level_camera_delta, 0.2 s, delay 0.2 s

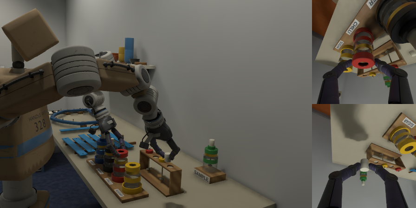R 52 336 907, 32 85 42, -79 0 61, 15, tips 0 -14 145, 0 17 146. L -124 399 1098, 49 86 -15, 26 2 97, 47, tips 0 30 145, 0 -33 146. Base. Camera 527, 1 18 98, 100 -4 0

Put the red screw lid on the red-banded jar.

R500500500500500500485t500533480i500450461 L499514499500500500486t500457478i500562458 B500500500
